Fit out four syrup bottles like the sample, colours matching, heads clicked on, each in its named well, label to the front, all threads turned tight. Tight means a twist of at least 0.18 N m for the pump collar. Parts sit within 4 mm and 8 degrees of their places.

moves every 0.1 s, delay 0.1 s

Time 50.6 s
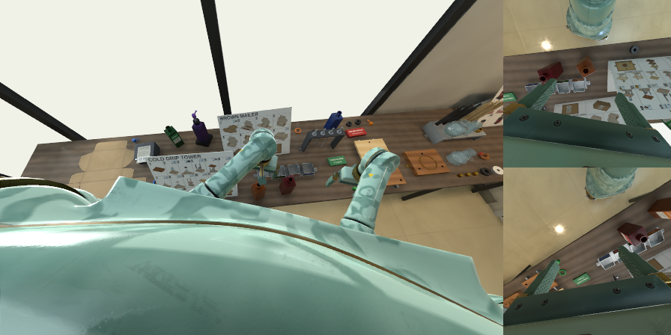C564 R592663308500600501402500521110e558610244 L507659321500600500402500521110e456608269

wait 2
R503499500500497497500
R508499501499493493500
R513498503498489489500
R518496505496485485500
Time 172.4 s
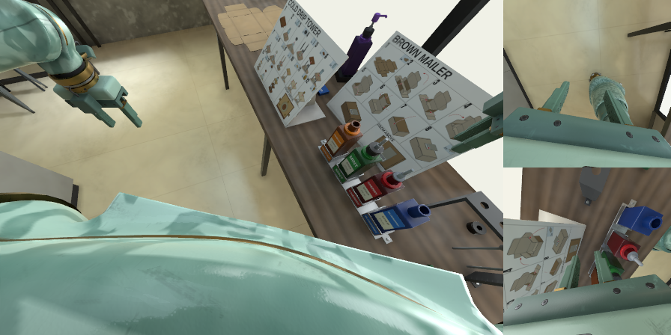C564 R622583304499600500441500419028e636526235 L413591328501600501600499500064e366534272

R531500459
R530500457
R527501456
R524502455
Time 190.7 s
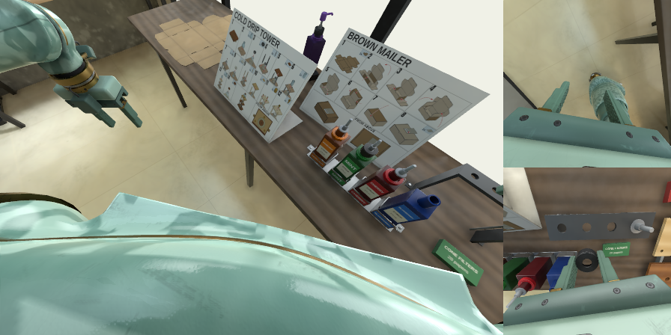C564 R645592277499600500577500436037e633511211 L413591328501600501600499500064e366534272

B535543434
B535542434
B535542434
B535542436
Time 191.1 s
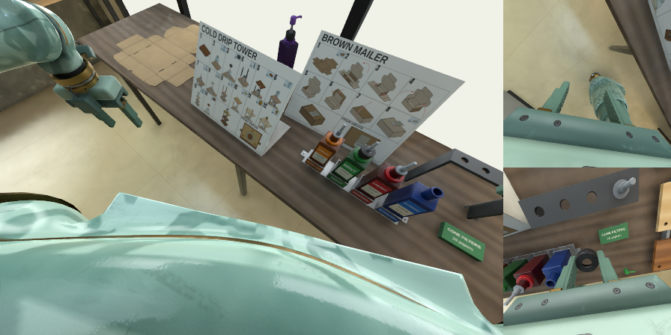C564 R645592277500600500577500436037e636511212 L413591328501600501600499500064e367534266

B533541437
B532540439
B530537443
B528535447
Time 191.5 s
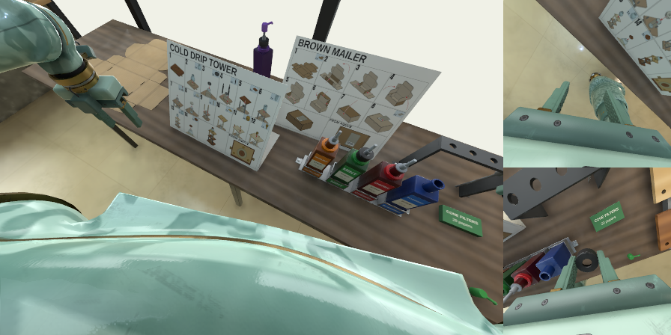C564 R645592277500600500577500436037e635511212 L413591328501600501600499500064e367534267

B526533450
B524530454
B520526461
B517522467
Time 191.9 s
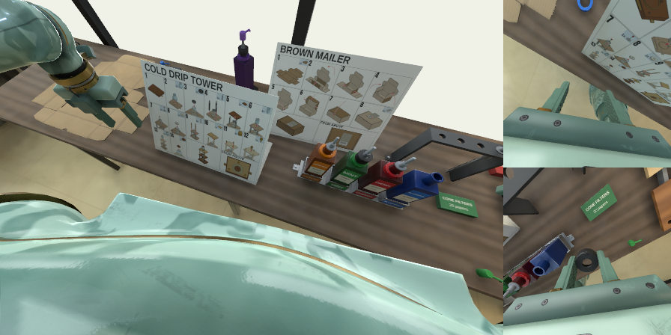C564 R645592277500600500577500436037e635511211 L413591328501600501600499500064e367534268

B514518472
B511514478
B507510485
B504506492
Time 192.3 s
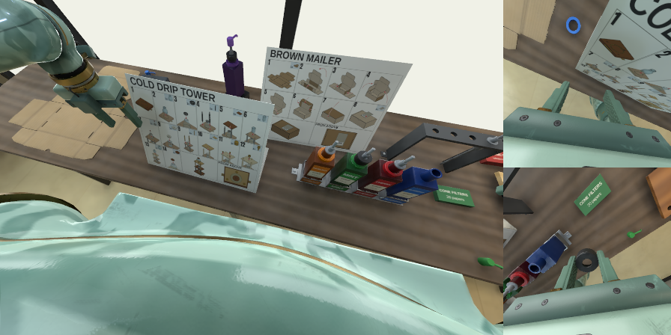C564 R645592277500600499577500436037e634511211 L413591328501600501600499500064e367534270

hold
hold
hold
hold
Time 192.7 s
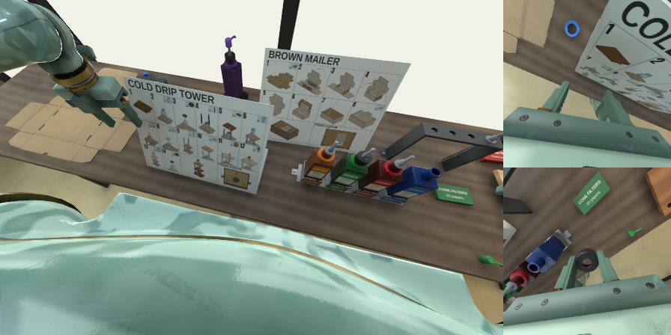C564 R645592277500600500577500436037e633511211 L413591328501600501600499500064e366534272

hold
R495491501500495500500 L499481501500490500500
R489484504500489500500 L498462503500479500500
R478482508500482500500 L494454509500473500500
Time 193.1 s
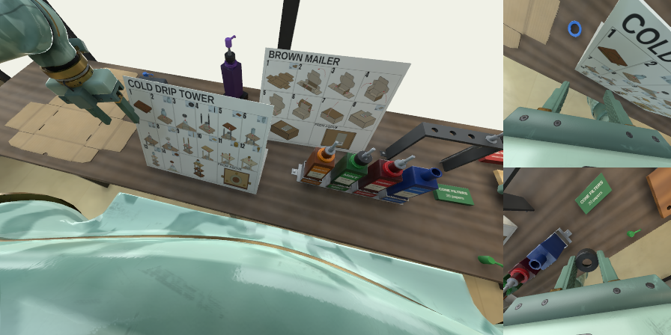C564 R643589278500600500580500440037e633510211 L413585328501600501599499511064e366534272

R466483513500477500500 L489454516500472500500
R457487516500474501500 L484464524500473500500
R452491518500473501500e502499517 L481477531499474500500
R451494519500472501500e499491525 L478492536499474501500
